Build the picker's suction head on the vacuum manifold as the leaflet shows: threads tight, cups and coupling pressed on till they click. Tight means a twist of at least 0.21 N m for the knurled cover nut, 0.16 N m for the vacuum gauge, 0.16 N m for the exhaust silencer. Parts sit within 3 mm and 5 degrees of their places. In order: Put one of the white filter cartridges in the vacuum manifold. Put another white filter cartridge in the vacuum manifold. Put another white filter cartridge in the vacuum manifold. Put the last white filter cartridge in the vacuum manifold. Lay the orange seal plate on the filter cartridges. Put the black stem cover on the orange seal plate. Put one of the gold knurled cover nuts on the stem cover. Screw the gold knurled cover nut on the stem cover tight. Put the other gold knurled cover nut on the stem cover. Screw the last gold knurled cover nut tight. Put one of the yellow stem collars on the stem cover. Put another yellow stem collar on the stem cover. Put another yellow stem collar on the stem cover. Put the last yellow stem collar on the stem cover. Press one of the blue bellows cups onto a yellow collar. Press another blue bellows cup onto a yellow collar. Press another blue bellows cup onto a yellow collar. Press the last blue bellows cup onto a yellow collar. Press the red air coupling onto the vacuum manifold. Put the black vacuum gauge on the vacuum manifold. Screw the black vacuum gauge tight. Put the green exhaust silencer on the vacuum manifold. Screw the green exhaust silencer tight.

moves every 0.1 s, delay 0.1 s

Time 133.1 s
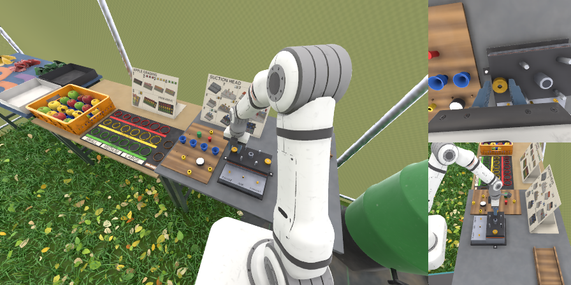C551 R526662368500600501591500458036e536535306

R500500500500500501464
hold
hold
hold
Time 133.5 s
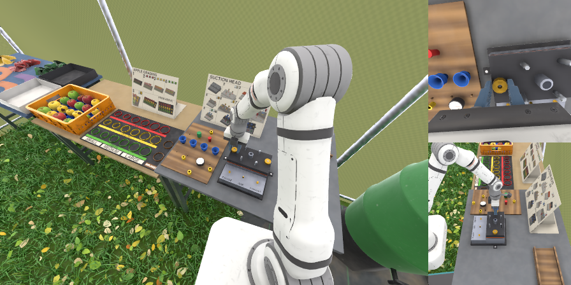C551 R526662368500600501591501459028e536535306

hold
hold
R500499500500504500500
R500499500500522500500
R500499500500542500500
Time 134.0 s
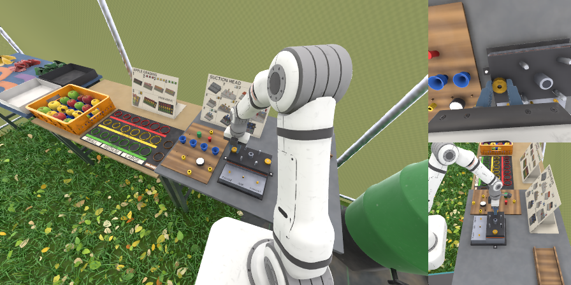C551 R526662368500600500589501454027e536535306

R500500500500553500500
R500500500500555500500
R500500500500555500500
R500500500500554500500
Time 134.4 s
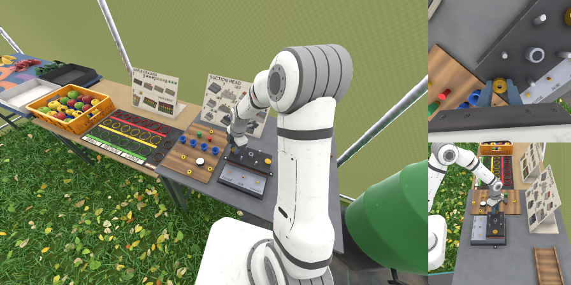C551 R526662368499600501534501406027e536535306

R500500500500554500500
R500500500500555500500
R500500500500555500500
R500500500500555500500
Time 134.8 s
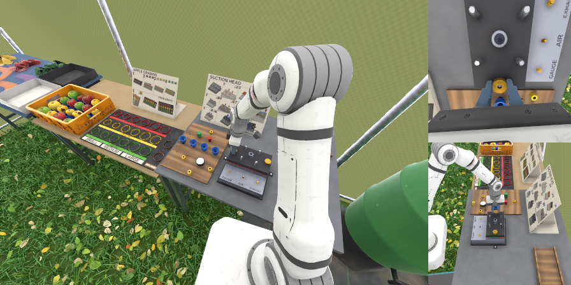C551 R526662368500600501458501409027e536535306

R500500500499555500500
R500500500499555500500
R500500500500555500500
R500500500500555500500
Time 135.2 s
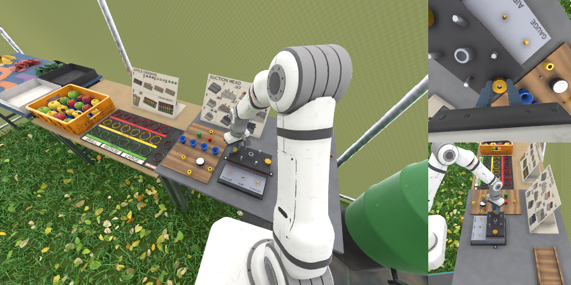C551 R526662368500600501406500465027e536535306

R500500500500555500500
R500500500500555500500
R499500500500555500500
R499500500500555500500
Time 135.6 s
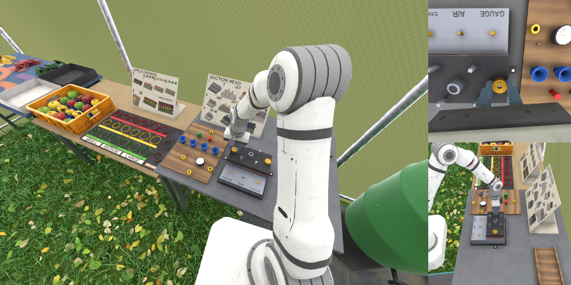C551 R526662368500600501409500542027e536535306

R499500500500555500500
R499500500500555500500
R499500500500555500500
R499500500500555500500
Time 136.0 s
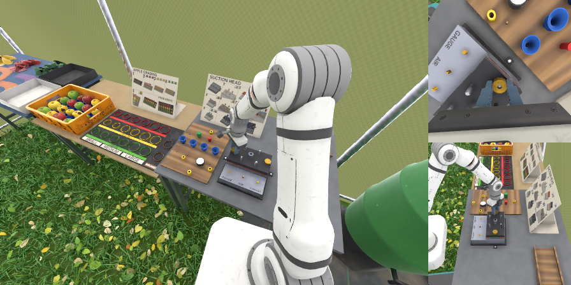C551 R526662368500600501466499594027e536535306

R499500500500555500500
R499500500500555500500
R499500500500555500500
R499500500500555500500
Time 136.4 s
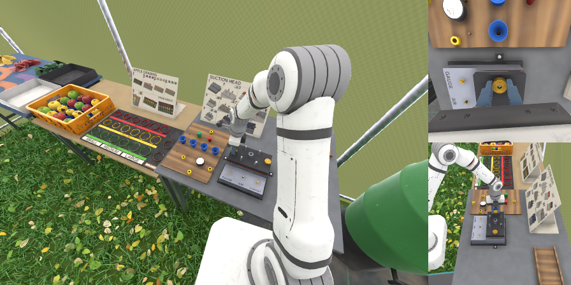C551 R526662368500600500542500591027e536536306

R499500500500555500500
R499500500500551500500
R499500500500533500500
hold
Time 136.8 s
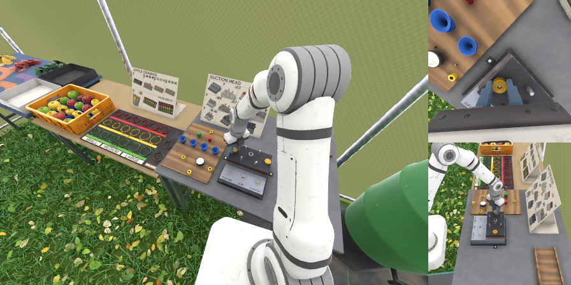C551 R526662368500600500592500539027e536536306

R499500500500502500500
hold
R499500500500500500514
R499500500500500500509
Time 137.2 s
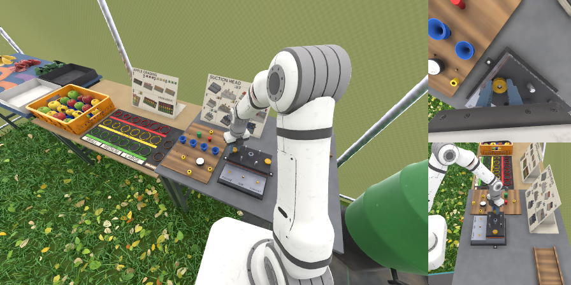C551 R526662368500600500594500534027e536536306

hold
hold
R501499500500496500500
R500499500500478500500
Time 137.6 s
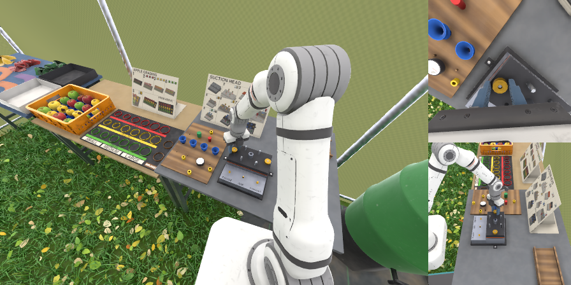C551 R526663368500600500594500534036e536536306

R500500500501458500500
R500500500500447500500
R500500499500445500500
R500500500500445500500
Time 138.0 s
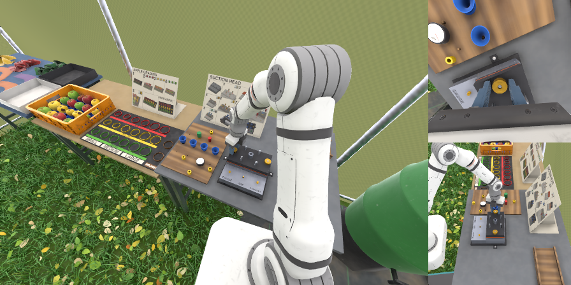C551 R526662368500600501559499581036e536535306

R500500500500445500500
R500500500500445500500
R500500499500445500500
R500499499500446500500
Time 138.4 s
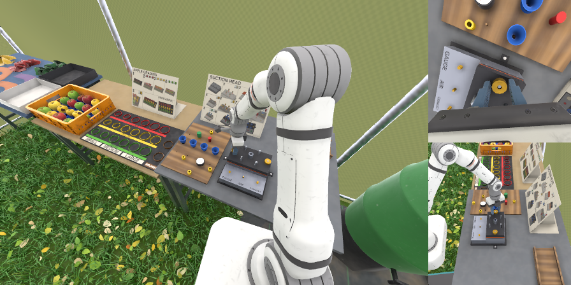C551 R526663368500600501484499599036e536535306

R500499500500446500500
R500500500499445500500
R500500500499445500500
R500500500500445500500
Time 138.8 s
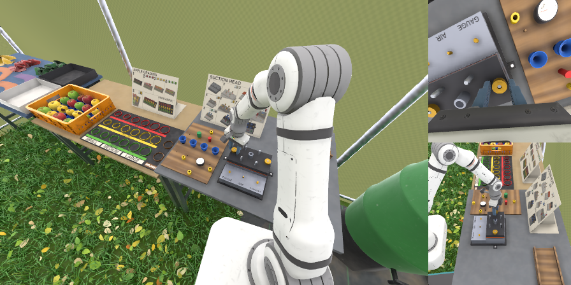C551 R526662368500600501419500559036e536535306

R500500500500445500500
R500500500500445500500
R500500500500445500500
R500499500500446500500
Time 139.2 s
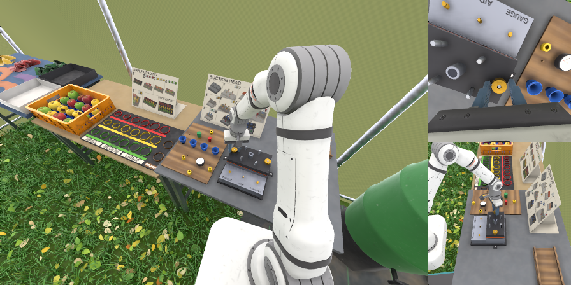C551 R526663368500600501401500485036e536535306

R500499500500446500500
R500500500500445500500
R500500500500445500500
R500500500500445500500
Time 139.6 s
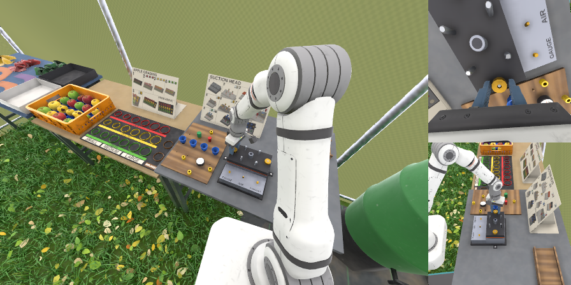C551 R526662368500600501441500419036e536535306

R500500500500445500500
R500500500500445500500
R500500500500445500500
R500499500500445500500
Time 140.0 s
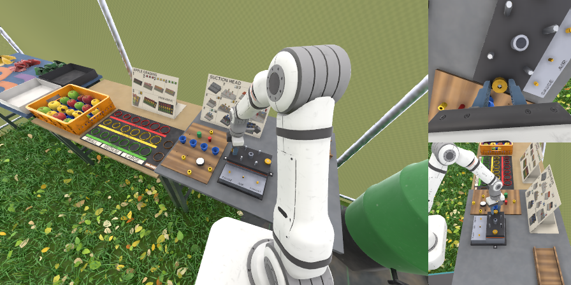C551 R526663368500600500515500401036e536536306

R500500500500446500500
R500500500500446500500
R500500499500449500500
R500499499500467501500
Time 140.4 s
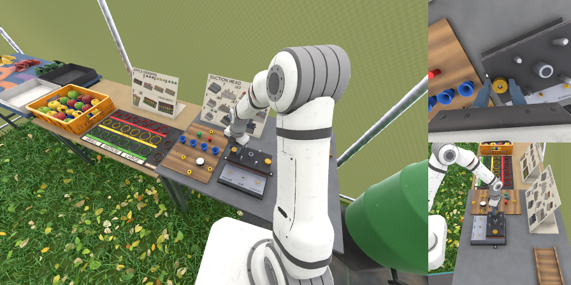C551 R526663368500600500580500440036e536536306

R500499500500487501500
hold
R500500500500500500464
hold
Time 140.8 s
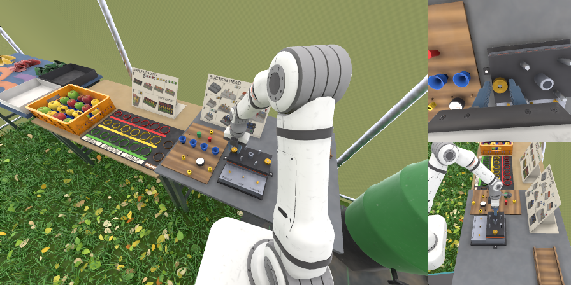C551 R526662368499600500591501458036e536535306

hold
hold
hold
hold
R500500500500504500500
